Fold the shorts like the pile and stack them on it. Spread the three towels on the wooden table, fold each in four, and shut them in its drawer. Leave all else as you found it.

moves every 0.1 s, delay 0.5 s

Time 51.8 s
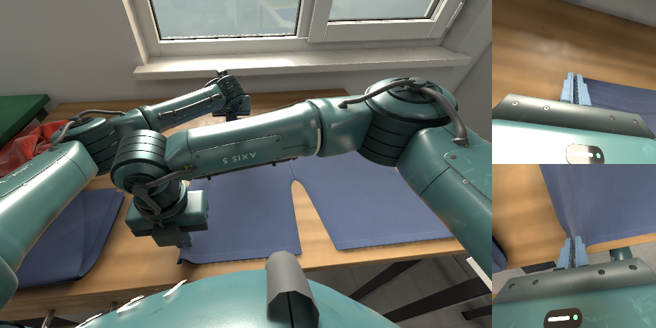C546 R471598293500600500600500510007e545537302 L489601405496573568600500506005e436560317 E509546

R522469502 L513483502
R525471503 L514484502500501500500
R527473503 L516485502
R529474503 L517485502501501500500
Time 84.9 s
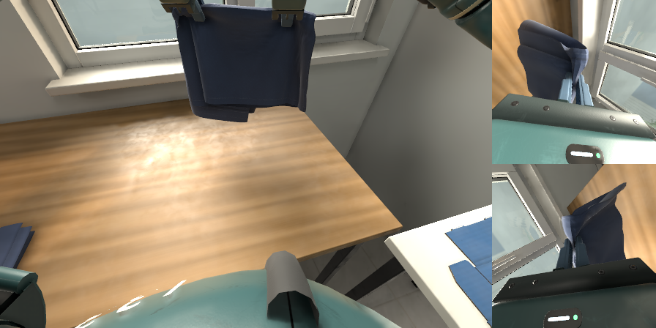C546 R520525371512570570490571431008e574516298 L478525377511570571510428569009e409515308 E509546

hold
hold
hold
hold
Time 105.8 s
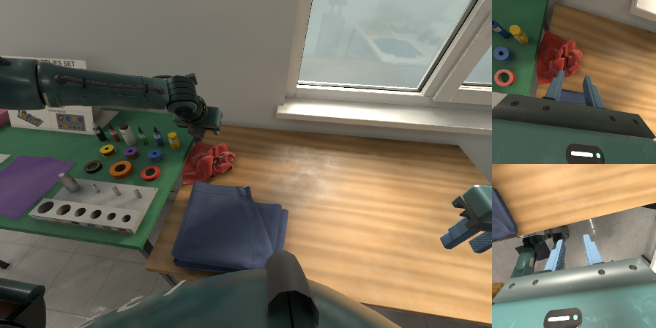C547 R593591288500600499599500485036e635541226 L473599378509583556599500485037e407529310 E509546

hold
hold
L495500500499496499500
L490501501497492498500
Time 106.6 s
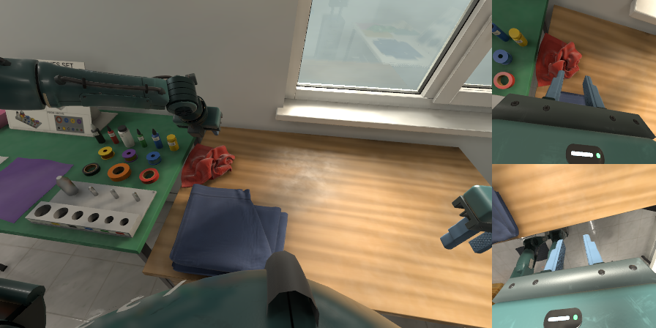C546 R593591288500600500599500485036e635541227 L473598378509582556599500485037e407529311 E509546

L483506501495486496500
L484507500495486496500
L485507500496485495500
L486507501496485495500
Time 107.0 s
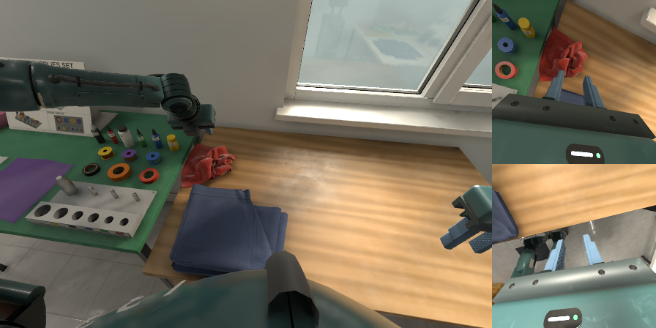C546 R593591288500600500599500485036e635541227 L466599378504585552600493504037e405530309 E509546

L486508501495485496500
L487509500495485496500
L488511500495486495500e501503501
L488511500495486495500
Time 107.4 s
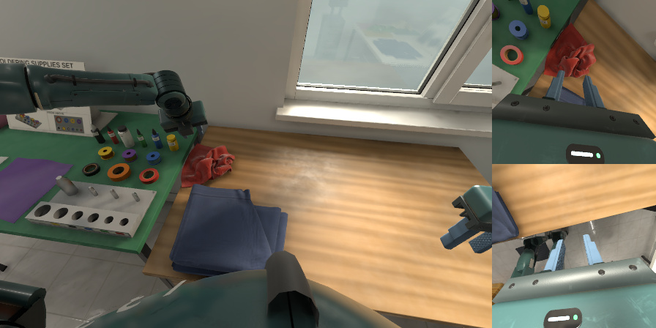C546 R593591288500600500599500485036e635541227 L460602379499589547596489524037e404531309 E509546

L489511500496485496500
L490512500496485496500
L492513500495486495500
L492513499495486495500
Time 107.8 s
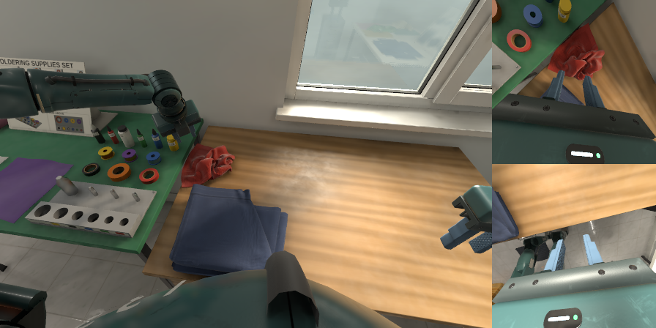C546 R593591288500600500599500485036e635541227 L453605379495592540587485546037e403534308 E509546

L493513499496485496500
L494513500496485496500
L495515499495486495500
L495516499495486495500
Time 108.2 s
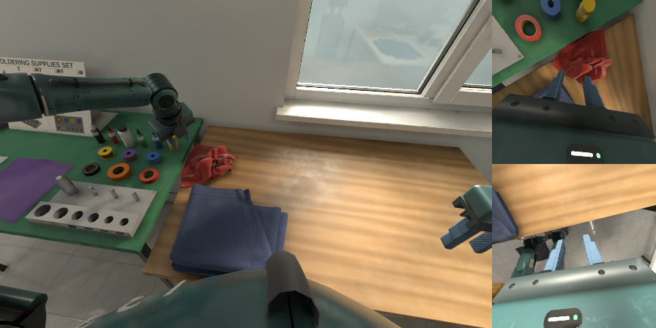C546 R593591288500600500599500485036e635541227 L448610379493595532573483566037e403536309 E509546

L496516499495486496500
L497515499496485496500e506505503
L498516499496485495500
L499517499495486495500
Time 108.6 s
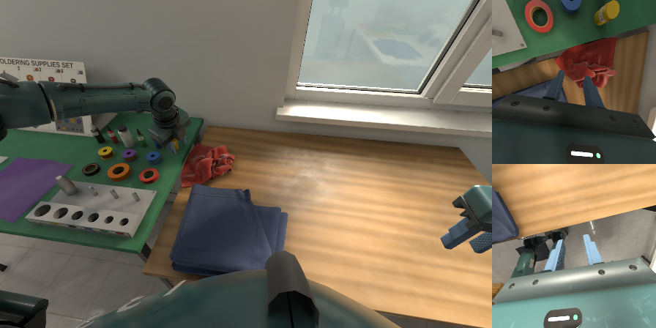C546 R593591288500600500599500485036e635541227 L445616379494597524555483582037e405539310 E509546

L500519499495486497500
L500521499496485498503
L500525498496484498500
L500530499496484499496
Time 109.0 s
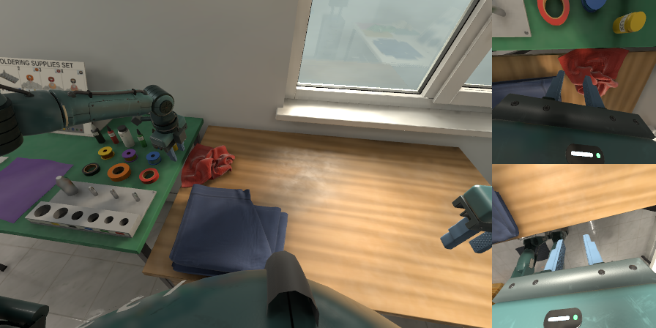C546 R593591288500600500599500485036e635541227 L443623378496599516534487593037e407543311 E509546

L500534499496485499500
L501535499496486499500
L500528499497488500500
L500519499499492500500
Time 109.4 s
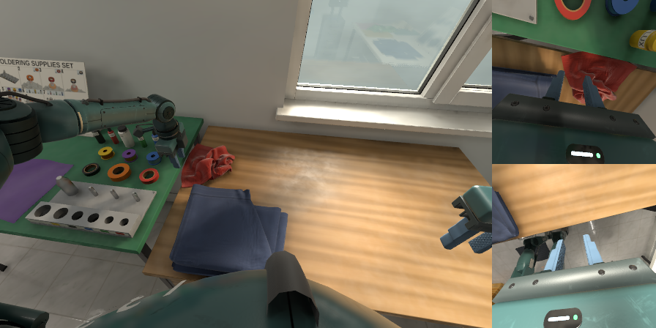C546 R593591288500600500599500485036e635541227 L443632378499600508512492599039e411548312 E509546

L500510500500496500500
hold
hold
hold
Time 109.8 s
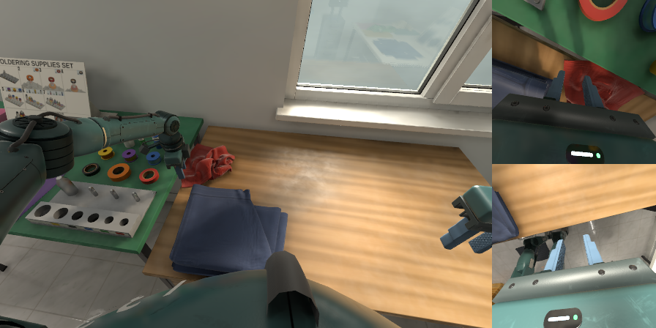C546 R593591288500600500599500485036e635541227 L443646377500600501488499599035e419558314 E509546

hold
hold
L500504500
L500509500
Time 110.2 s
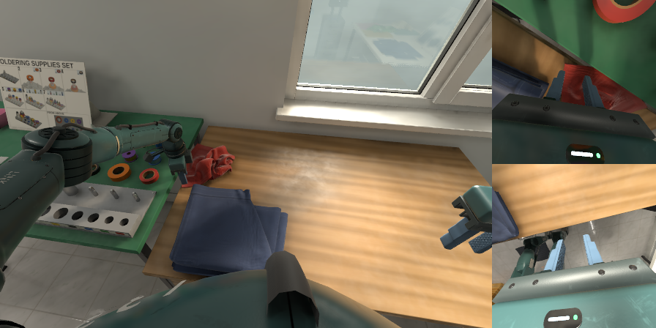C546 R593591288500600500599500485036e635541227 L444651377500600500480500598035e423562314 E509546

L500511499
L500510499
L500506500
hold
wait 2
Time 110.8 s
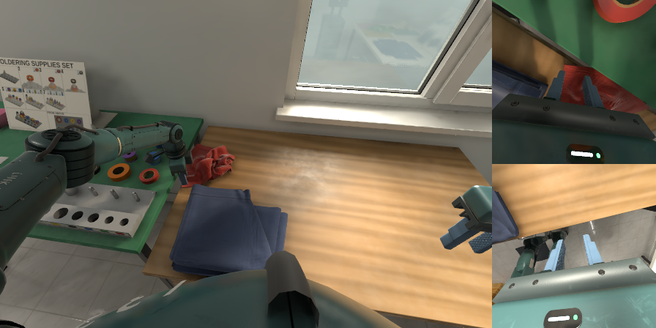C546 R593591288500600500599500485036e635541227 L443653377500600500480500598035e424563314 E509546

L500501500
L500503500
L500504500
L500504500
L500504500
L500504500
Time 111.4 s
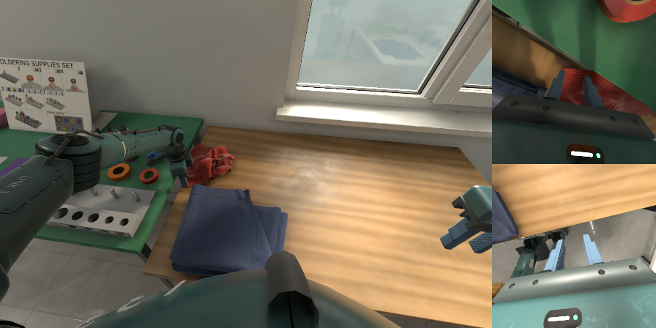C546 R593591288500600500599500485036e635541227 L443656377500600500480500598035e425565313 E509546

L500504500
L500505499
hold
L500504499
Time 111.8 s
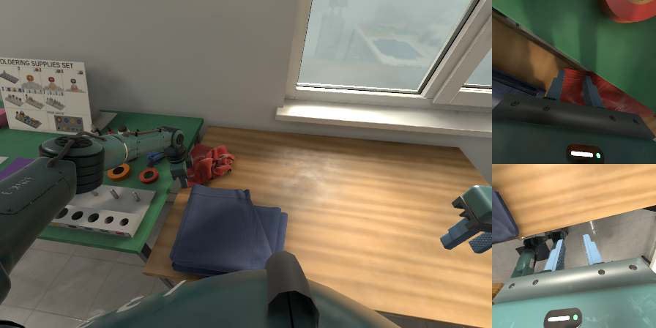C546 R593591288500600500599500485036e635541227 L443657377500600500480500598035e426567313 E509546

hold
hold
L500504499499500500490
L500504499499500500490
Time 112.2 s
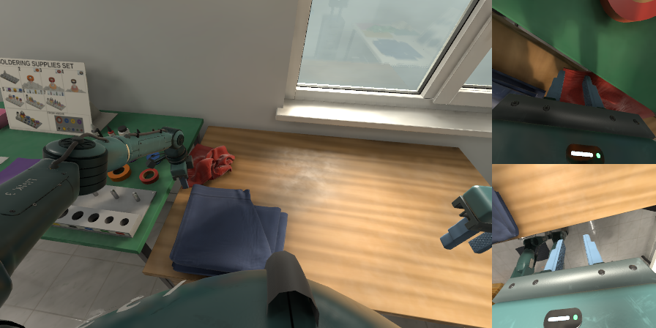C546 R593591289500600500599500485036e635541227 L443658378500600501480499598035e427567313 E509546

L500504499
L500504498499500500504
L500504498500500500497
hold
hold
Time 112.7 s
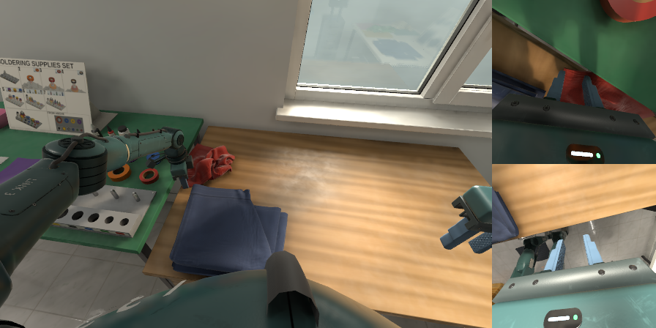C546 R593591288500600500599500485036e635541227 L443658378500600501480499598026e428567313 E509546

L500504498499500500500
L500504498499500500494
hold
L499505498
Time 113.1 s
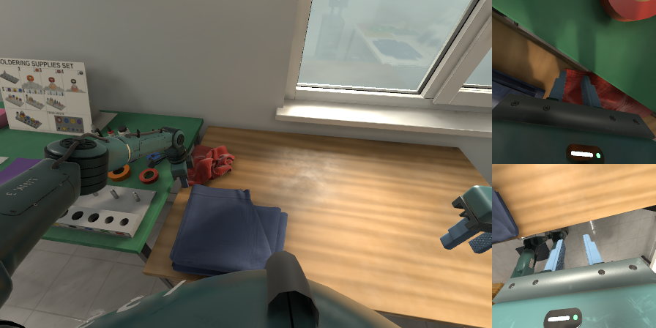C546 R593591288500600500599500485036e635541227 L443658378500600501480499598028e427567313 E509546

hold
L499504498499500500495
hold
hold
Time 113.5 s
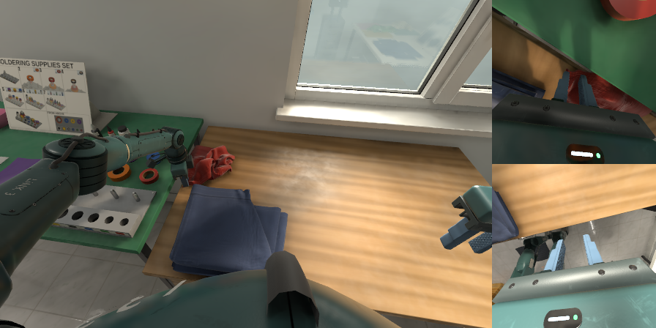C546 R593591288500600500599500485036e635541227 L444658378500600501480499598018e427567313 E509546

hold
L499505498499500500495
hold
hold
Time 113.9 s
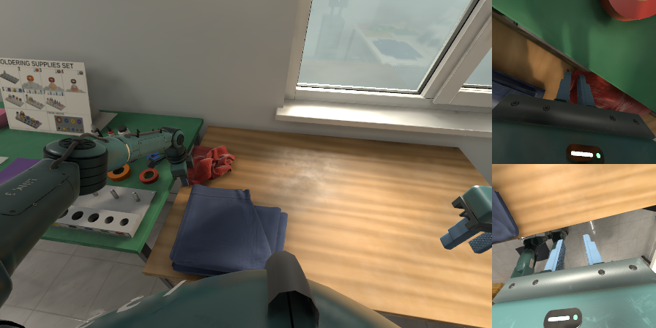C546 R593591288500600500599500485036e635541227 L443658378500600501480499598014e427567313 E509546

hold
L500504498500500500497
hold
hold
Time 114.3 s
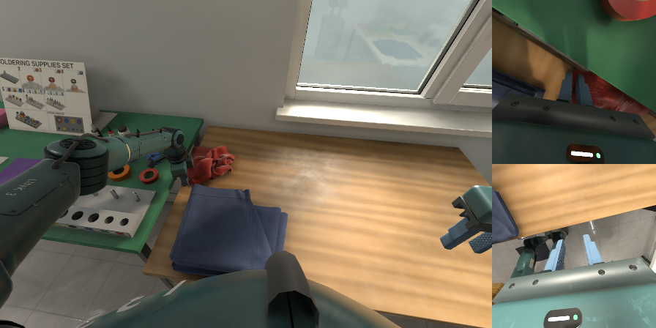C546 R593591288500600500599500485036e635541227 L443658378500600501480500598009e428567313 E509546

hold
hold
L499505498499500500490
hold
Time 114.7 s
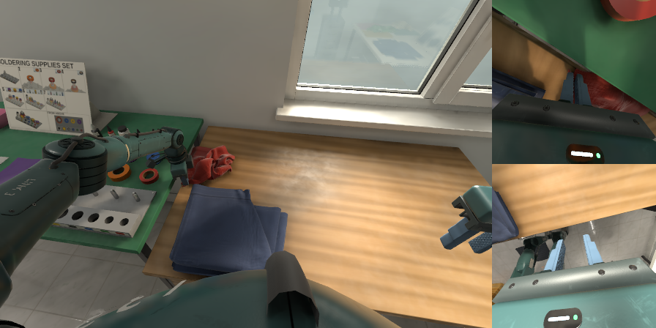C546 R593591288500600500599500485036e635541227 L443658378501600501480499598005e427567313 E509546

hold
L499504498
hold
hold
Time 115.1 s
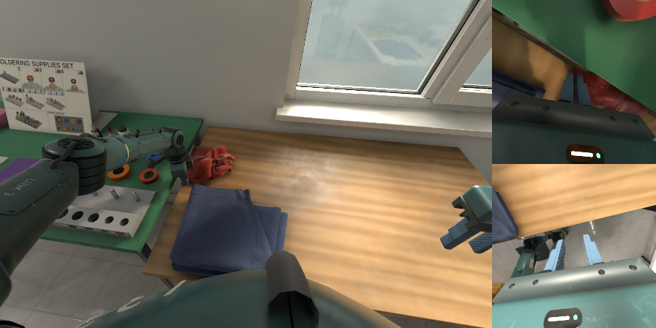C546 R593591288500600500599500485036e635541227 L443658378501600501480499598004e427567313 E509546

hold
L499505498
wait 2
L501496499499500501500
L503486500
L504480502
L504478502
L505478502499501500500
L505480502
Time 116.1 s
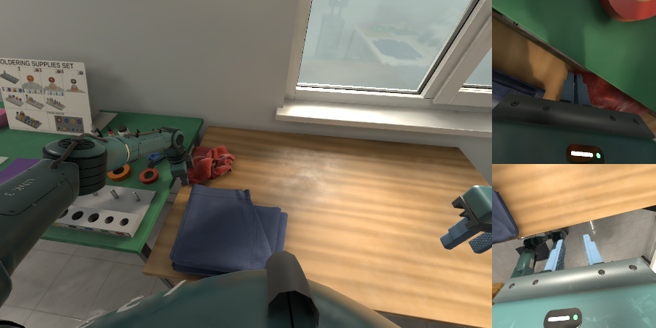C546 R593591288500600500599500485036e635541227 L443658378500600501480499598004e427567313 E509546

L502488501
hold
hold
hold
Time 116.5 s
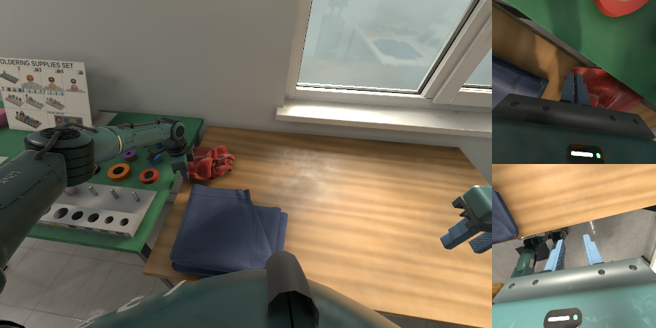C546 R593591288500600500599500485036e635541227 L445649378500600500480500598004e424562314 E509546

L501500500
hold
L502494503501501500500
L505485507504504501500
L508475512507507501500
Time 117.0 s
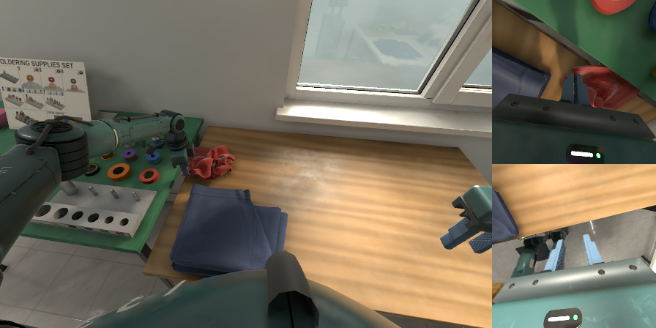C546 R593591288500600500599500485036e635541227 L446645378500600499481501598004e422559314 E509546

L511468515508509501500e494479502
L512465516509509501500e494477502
L513465515510510501500
L513465514510511501500
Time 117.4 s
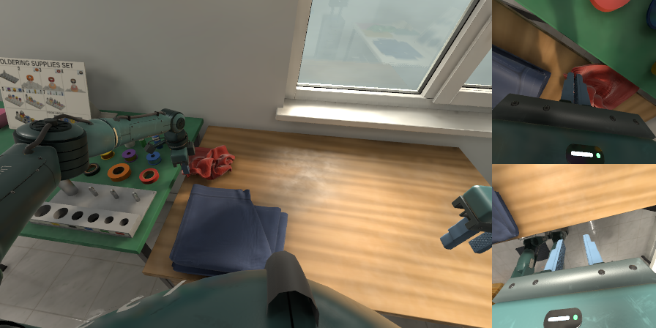C546 R593591288500600500599500485036e635541227 L447643379499600501483499598004e422559314 E509546

L513465513510510501500
L514467511510510501500
L514468509510511502500
L513469507509511503500e496482499
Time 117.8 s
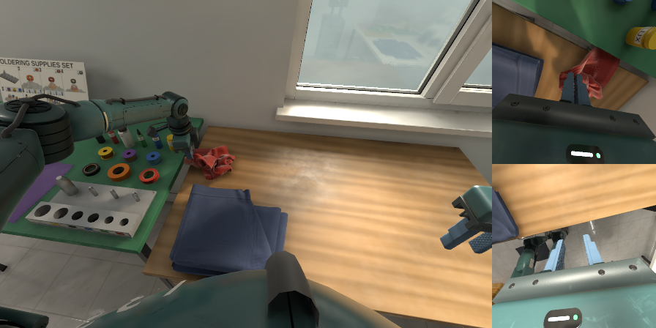C546 R593591288500600500599500485036e635541227 L452629386499599514496486599004e419551315 E509546

L512470505508512504500
L513471504507513505500
L513472503506514506500
L514472503506514507500
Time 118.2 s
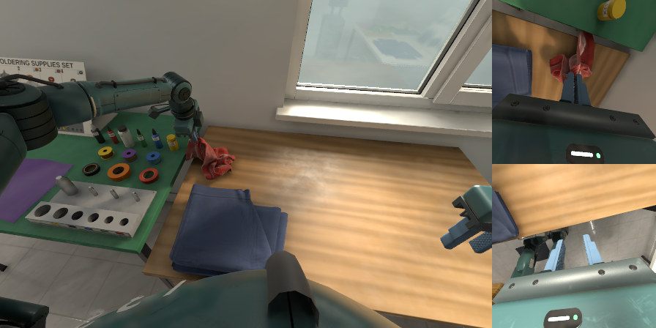C546 R593591288500600500599500485036e635541227 L458614391501596529512471595004e416543315 E509546

L514473502506513506500
L514474502507513506500
L514475502507514506500
L515474501506514506500e503485499
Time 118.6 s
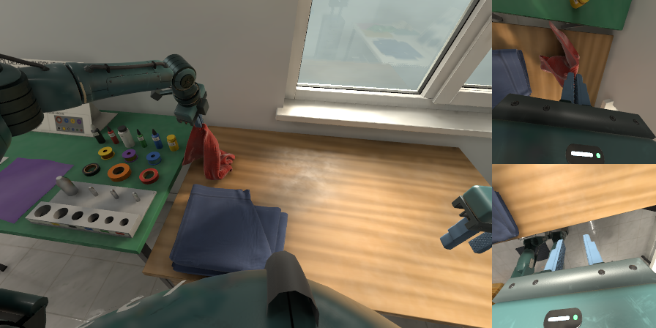C546 R593591288500600500599500485036e635541227 L463601393501592540532462587004e415537315 E509546

L515474501506514506500
L516475500507514507500
L516475500507513506500
L517474499506513506500
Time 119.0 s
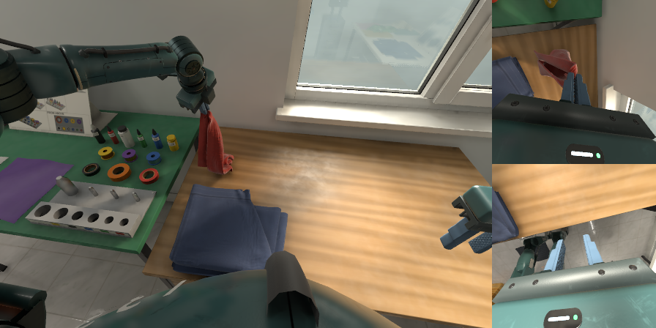C546 R593591288500600500599500485036e635541227 L470589394501587549552458574003e416531315 E509546

L517474499506514506500
L518474498507514506500
L518473497507513507500
L518472497507512507500e507484498
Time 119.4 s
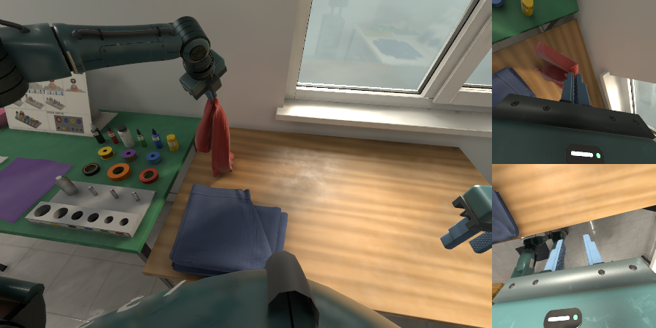C546 R593591288500600500599500485036e635541227 L476577394504583556571458557003e418525315 E509546

L519473497507512507500
L520473497508512508500
L520472497508512508500
L521472496508512507500
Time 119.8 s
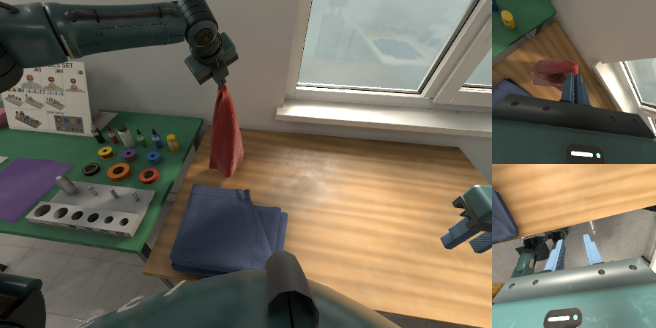C546 R593591288500600500599500485036e635541227 L484566393508577563584461537003e419521314 E509546

L522471496508512507500
L523471495508513508500
L523471495508512508500
L524472494508512507500e513485497
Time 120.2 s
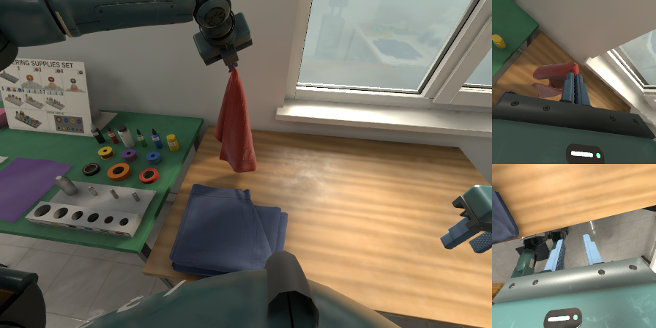C546 R593591288500600500599500485036e635541227 L493553392512571569593468516003e423514313 E509546

L524472494508512507500
L525472493508512508500
L526471493508512508500
L522475494507510506500
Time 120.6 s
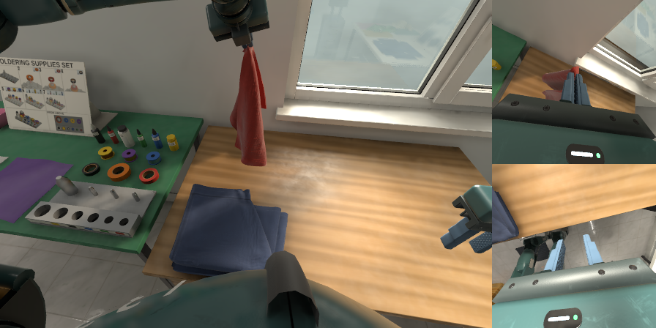C546 R593591288500600500599500485036e635541227 L503541390518564575598479495003e427509313 E509546

L516482495505508504500
L509489498503505503500
hold
L501500500
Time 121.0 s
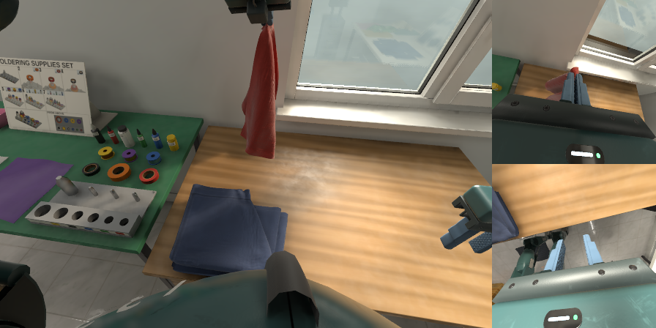C546 R593591288500600500599500485036e635541227 L514528387524557578597493475003e432504311 E509546

hold
hold
E498498
E488484
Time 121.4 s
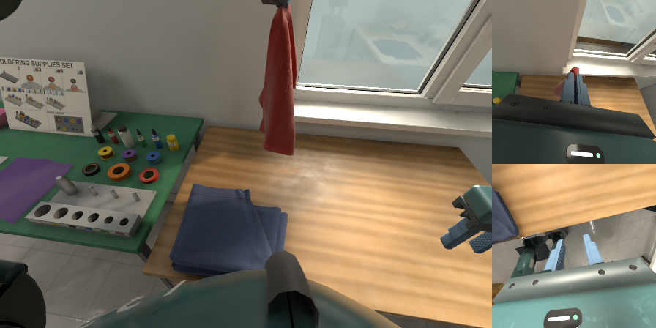C546 R593591288500600500599500485036e635541227 L520521386529554579594500466003e437501310 E509546

E473464
E464452
E470460
hold
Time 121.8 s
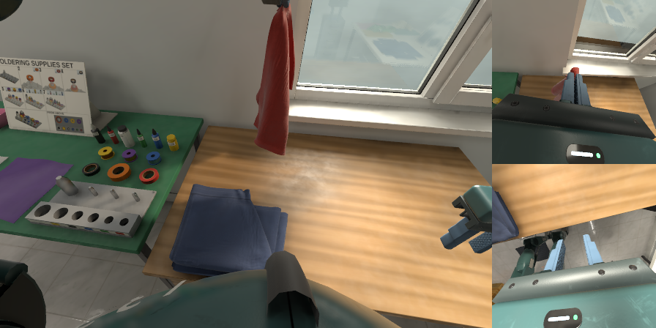C546 R593591288500600500599500485036e635541227 L520521386529554579594500466003e437501310 E509546

hold
hold
hold
hold
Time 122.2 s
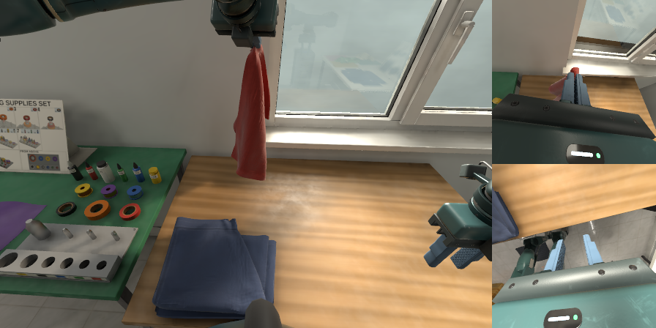C538 R586594297500600500600500496036e635544240 L502525386520554582597500476003e428504301 E502538

hold
hold
hold
hold
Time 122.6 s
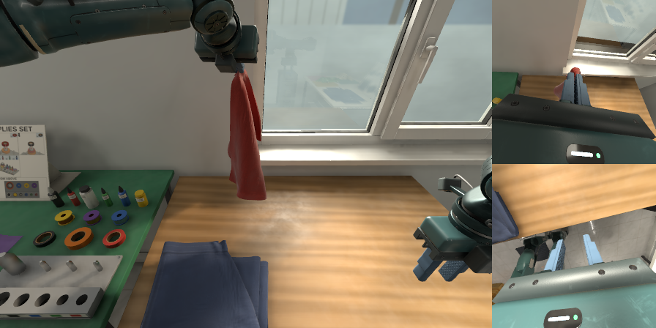C535 R583595300500600500600500500036e634546245 L496526385516554583598500480003e425505298 E500534

hold
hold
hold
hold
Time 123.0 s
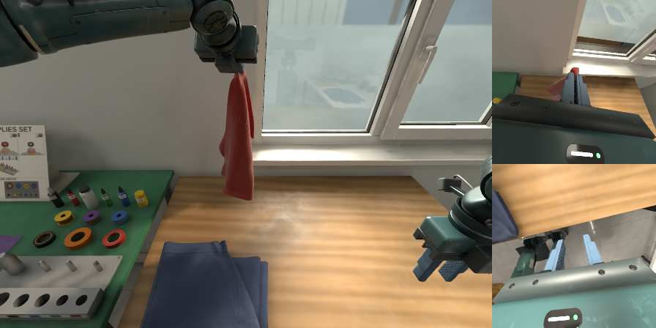C535 R583595300500600500600500500036e634546245 L496526385516554583598500480003e425505298 E500534

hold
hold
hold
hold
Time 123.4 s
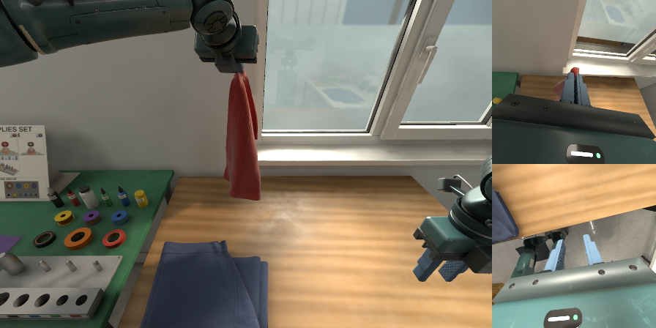C535 R583595300500600500600500500036e634546245 L496526385516554583598500480003e425505298 E500534

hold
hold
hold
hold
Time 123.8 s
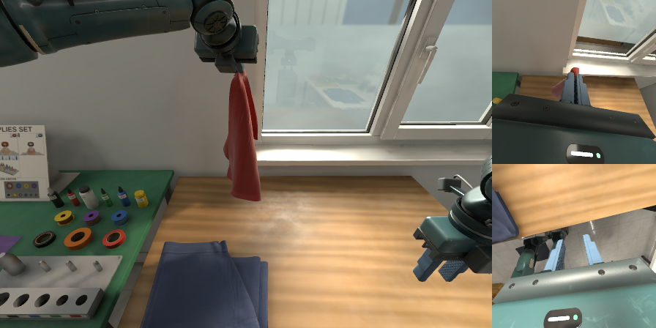C535 R583595300500600500600500500036e634546245 L496526385516554583598500480003e425505298 E500534

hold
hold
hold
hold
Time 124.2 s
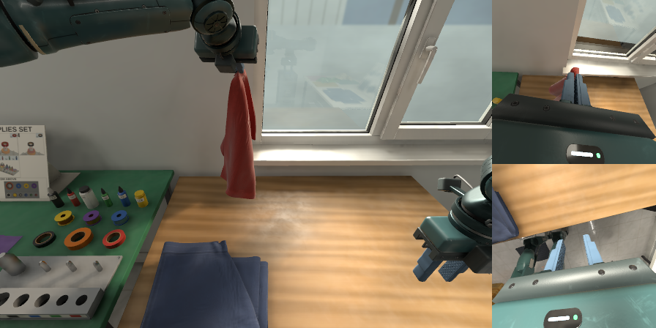C535 R583595300500600500600500500036e634546245 L496526385516554583598500480003e425505298 E500534

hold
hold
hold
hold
